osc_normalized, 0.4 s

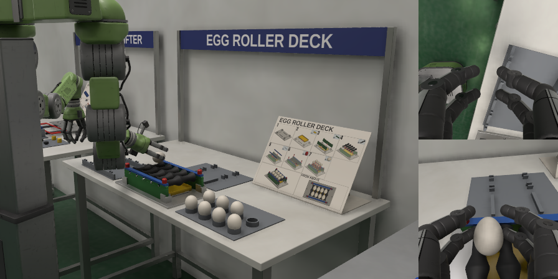R 588 45 978, 85 -21 -48, -27 -96 -5, 32, tips 18 -24 146, 18 24 147, -18 26 147, -18 -27 147. L 517 474 988, 0 0 -100, 100 -5 0, 22, tips 18 18 147, 18 -19 147, -18 -19 147, -18 19 146. Base. Camera -735 -1071 1434, 81 54 -23, 55 -83 0

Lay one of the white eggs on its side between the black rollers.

[0.006, -0.017, -0.037, -0.002, 0.002, 0.014, 0.48, 0.000, 0.000, 0.000, 0.000, 0.000, 0.000, 0.000, -0.018, -0.007, 0.000, 0.012, -0.006, 0.000, 0.000, 0.000, 0.000, 0.000, 0.000, 0.66, 0.000, 0.000, 0.000, 0.000, 0.000, 0.000, 0.000, 0.000, 0.000, 0.000, 0.000, 0.000, 0.000, 0.000, 0.000]
